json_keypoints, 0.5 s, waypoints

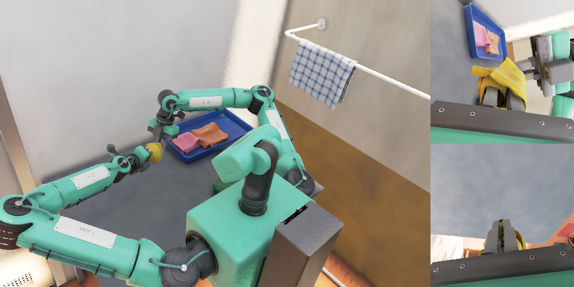R 555 -29 243, -10 28 -95, -94 -35 0, 7. L 545 6 260, 33 -89 -31, -32 -41 85, 14. Base. Camera -314 552 1100, 55 -57 -61, -66 -74 9
{"right": {"points": [567.0, -62.1, 357.6, 567.4, -23.9, 243.1, 542.5, -33.1, 243.0]}, "left": {"points": [504.8, 113.2, 296.9, 539.6, -0.7, 274.3, 550.3, 13.2, 245.6]}, "base": [0.0, 0.0, 0.000]}

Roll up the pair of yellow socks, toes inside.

{"right": {"points": [571.5, -75.8, 353.2, 571.9, -37.4, 238.7, 547.1, -46.5, 238.6]}, "left": {"points": [505.9, 113.4, 297.4, 540.3, -0.5, 274.7, 551.0, 13.4, 246.0]}, "base": [0.1, 0.1, 0.000]}
